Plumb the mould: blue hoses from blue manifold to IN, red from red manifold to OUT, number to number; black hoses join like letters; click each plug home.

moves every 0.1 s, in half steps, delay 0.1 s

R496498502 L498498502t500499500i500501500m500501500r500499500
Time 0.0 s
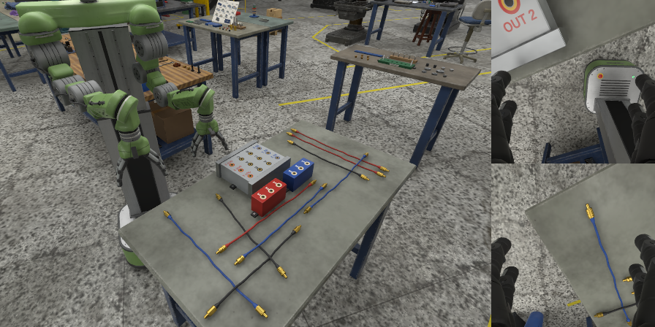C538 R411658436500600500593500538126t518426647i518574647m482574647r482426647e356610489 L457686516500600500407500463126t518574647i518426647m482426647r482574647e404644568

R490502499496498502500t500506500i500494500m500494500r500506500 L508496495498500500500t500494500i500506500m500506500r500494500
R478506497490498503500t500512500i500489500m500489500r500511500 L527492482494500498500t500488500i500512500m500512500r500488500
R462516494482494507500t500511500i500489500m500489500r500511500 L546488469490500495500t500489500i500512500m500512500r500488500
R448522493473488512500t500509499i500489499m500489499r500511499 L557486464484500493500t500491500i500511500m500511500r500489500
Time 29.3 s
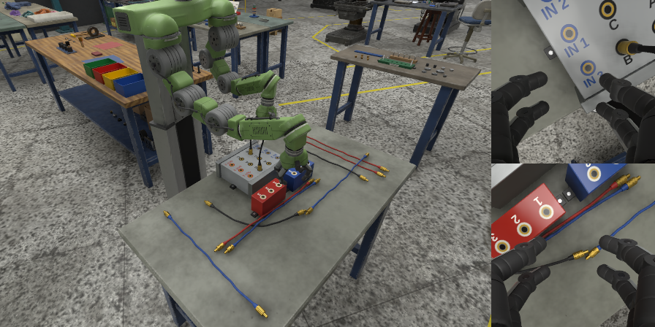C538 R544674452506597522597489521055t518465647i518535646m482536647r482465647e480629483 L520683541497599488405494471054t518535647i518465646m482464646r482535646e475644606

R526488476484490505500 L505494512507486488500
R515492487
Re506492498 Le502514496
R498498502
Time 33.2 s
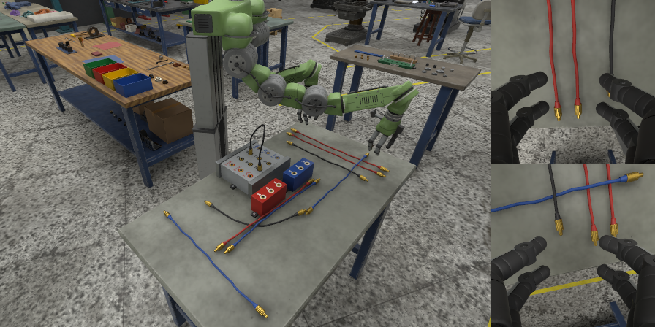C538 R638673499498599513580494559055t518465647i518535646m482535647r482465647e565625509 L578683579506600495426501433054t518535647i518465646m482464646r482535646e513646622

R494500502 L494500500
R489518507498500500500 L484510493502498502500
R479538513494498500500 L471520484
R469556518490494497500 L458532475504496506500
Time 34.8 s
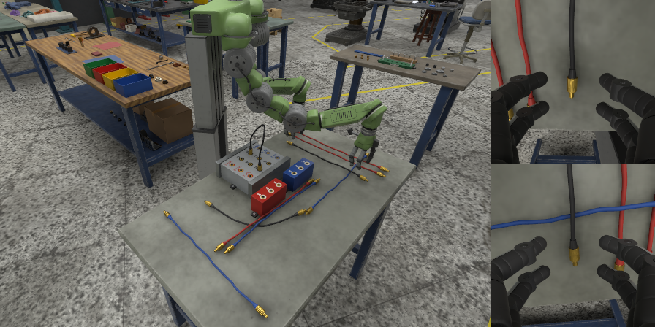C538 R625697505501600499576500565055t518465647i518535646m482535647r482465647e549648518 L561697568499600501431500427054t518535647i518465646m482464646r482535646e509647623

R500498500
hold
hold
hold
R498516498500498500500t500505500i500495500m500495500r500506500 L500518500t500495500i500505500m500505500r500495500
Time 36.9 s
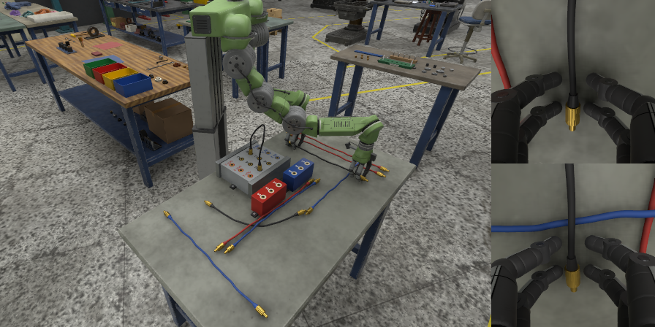C538 R627714504502600498573500568022t519482647i518520647m482519647r482481647e549651518 L562714567499600501430500429023t518520647i518481647m482481647r482520647e510655623

Rt500506500i500494500m500494500r500506500 Lt500494500i500505500m500506500r500494500
Rt500506500i500495500r500505500 Lt500495500i500505500m500506500r500494500
Rt500506500i500495500m500500499r500500499 Lt500495500i500505500m500503500r500497500
Rt500506500i500494500 Lt500495500i500505500m500501499r500499499
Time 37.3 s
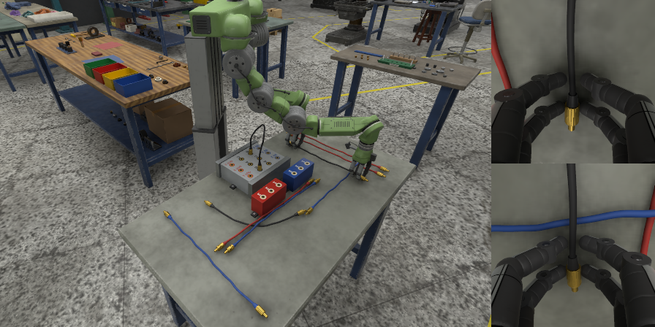C538 R626714503502600498573500569008t519489647i518513647m482516648r482485648e550651517 L562714567499600501430500429010t518513647i518487647m482484647r482515647e510655623

Rt500506500 Lt500495500i500505500
Rt500506500i500494500 Lt500495500i500505500
Rt500507499i500493499 Lt500495500i500505500
Rt500504499i500492499 Lt500494500i500506500r500499500
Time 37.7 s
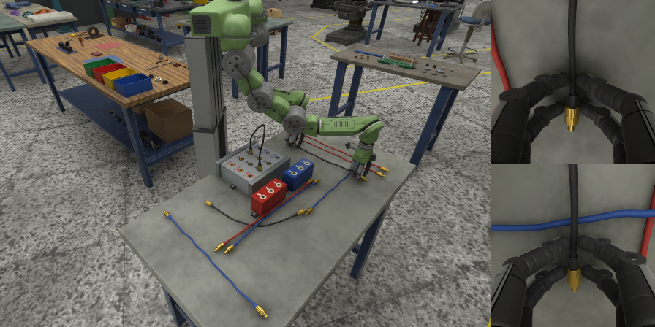C538 R626714503502600498573500569005t519491648i518511648m482517647r482484647e550651517 L562714567499600500430500429005t518510647i518489647m482484647r482516647e510656623

R498510502500500500500t500512494i500484493m500487495r500513495 Lt500493499i500507499
Rt500530481i500460473m500462478r500538478 Lt500494499i500505499
Rt500543465i500446447m500448455r500552455 Lt500479489i500529484m500527488r500473487
Rt500546460i500444439m500445448r500554447 Lt500463474i500548461m500547467r500453466
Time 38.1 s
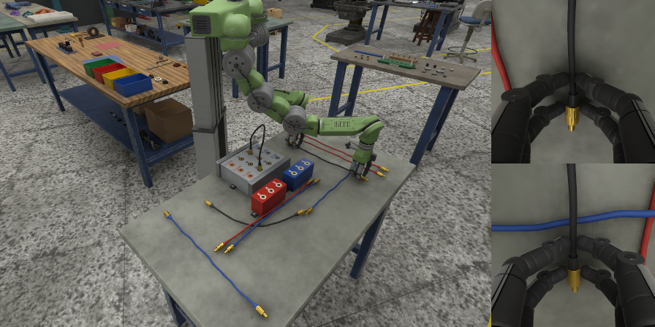C538 R626714504501600499573500569003t519491647i518510648m482514646r482487646e550650517 L562714567500600500430500429004t518509648i518489648m482484647r482515647e510656623

R498506502m500446448 L498510504t500454459i500557438m500556446r500444445
R498490502m500446449r500553448 L498494504
R498470502t500545462i500444441r500553449 L500474504
R502446502502500502500 L510450505498502500500t500455461r500446447
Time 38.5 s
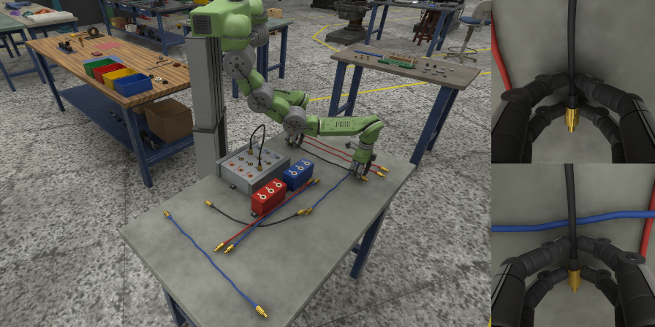C538 R626713504501600498573500569003t519492646i518510646m482514645r482488645e549651518 L562713568499600501430500429003t518508647i518489647m482486645r482512645e510655623

R504430504506500504500 L520436507494506498500i500557440
R509418509508502507500 L539426511492508495500
R515412511509504509500 L559424516490510493500
R523410514512506507500 L573424521493510491500
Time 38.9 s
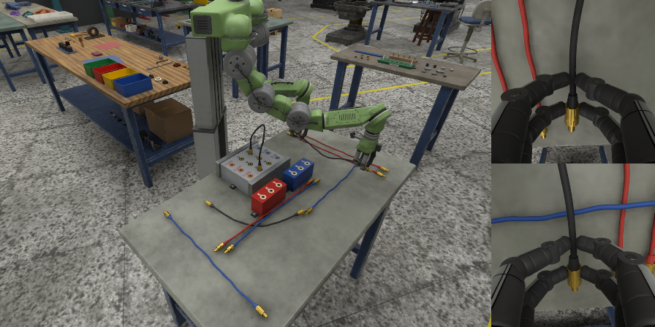C538 R628699505498600502573500568003t519492646i518510646m482514645r482488645e553646517 L568700569501600497427498432003t518508646i518490647m482486645r482513645e511651622

R527410514512508507500 L577428525495508490500
R527408514510508503500 L574434531499504488500
R525400516508508501500 L570436535501500486500e535490484
R521402515506508498500 L558444536503496486500
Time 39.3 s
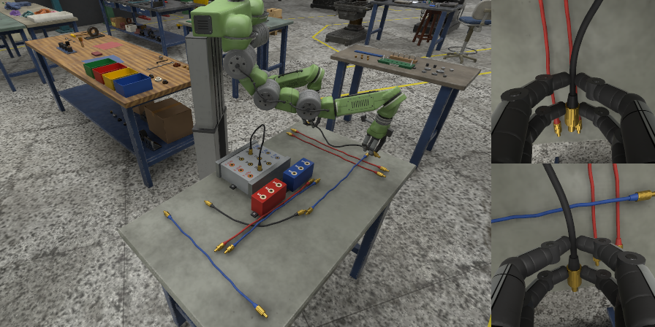C538 R634680508496599510577497564003t519492646i518510646m482514645r482488645e561631515 L585685575508599493424502436003t518508646i518490647m482486645r482512645e516647619

R519410515506508496500 L546454535501496488500
R513426513 L536462528501498492500
R511442509 L529468520500498494500
R506468504 L515480509
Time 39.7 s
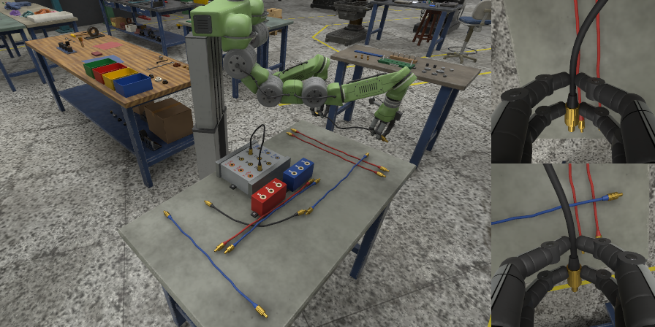C538 R639662510498599513580494560003t518492646i518510646m482514645r482488645e566616515 L595675581515599494425508434003t518508646i518490647m482486645r482512645e522644618

hold
R496498502
hold
hold
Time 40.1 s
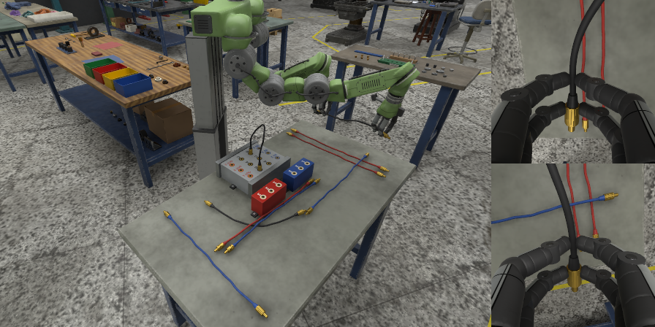C538 R639660511497599513580494560003t518492646i518510646m482514645r482488645e566615515 L596674582516599494426508434003t518508646i518490647m482486645r482512645e523644617

Re504520500 L498500502
hold
hold
hold
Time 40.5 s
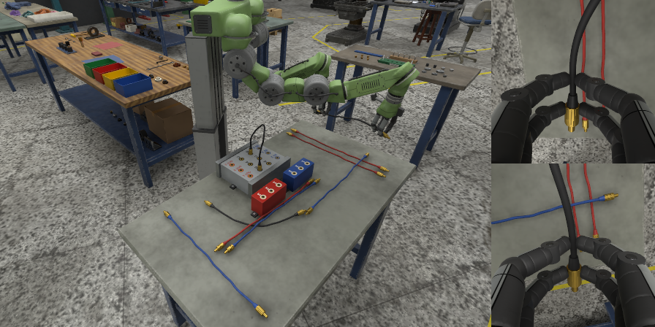C538 R639660511497599513580494560003t518492646i518510646m482514645r482488645e566616515 L596675582516599494426508434003t518508646i518490647m482486645r482512645e523644617

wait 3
B497500498
B489499490
B476498479
B463497468
